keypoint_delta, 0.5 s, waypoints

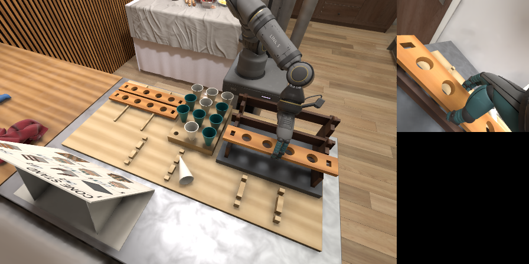R 248 498 357, 0 100 1, -38 1 -93, 55, tips 13 6 105, 18 73 106, 4 74 105. Base. Camera 636, 1 77 64, 100 -1 0

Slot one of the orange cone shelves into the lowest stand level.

R502512504494500486505499514t502523497i499487499m500491498 B500500500
